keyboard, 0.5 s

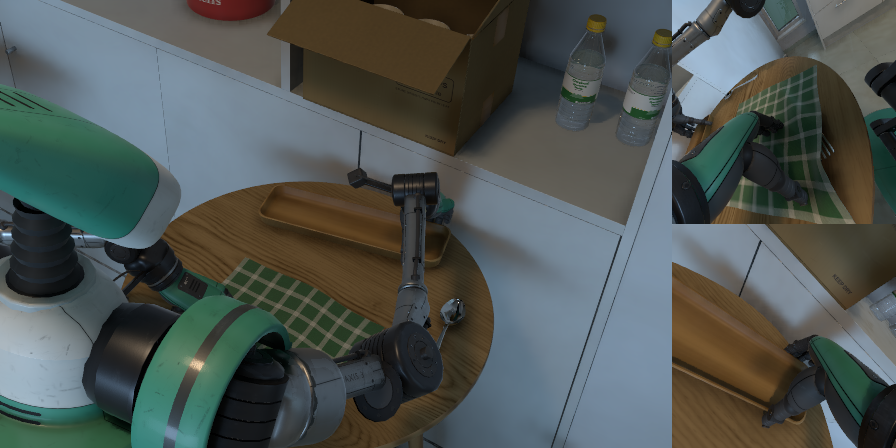R 175 1059 1169, -1 100 1, 37 -1 93, 96, tips 14 -10 123, 21 103 125, 4 101 125, -13 102 121, -28 98 106. L -164 1068 913, 2 100 0, -98 2 22, 96, tips 15 12 123, 21 -106 124, 4 -107 125, -13 -107 122, -28 -104 102. Base. Camera 1862, 2 66 75, 100 -3 0

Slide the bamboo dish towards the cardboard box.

R> a1 s1 e5 x14 thumb 1 0 0 ring 0 -1 0
